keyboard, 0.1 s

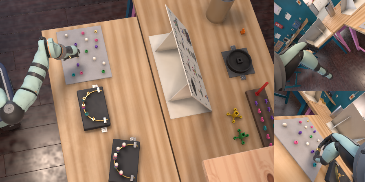R -115 1800 883, 0 100 0, 91 0 41, 4, tips 15 26 90, 15 49 92, 6 37 59. L -310 1559 1346, 0 100 0, -94 0 -34, 81, tips 13 10 103, 18 -89 104, 3 -90 105. Base. Camera 1874, 9 92 38, 100 -9 0

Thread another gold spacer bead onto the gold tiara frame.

R> d6 r9 s20 x2
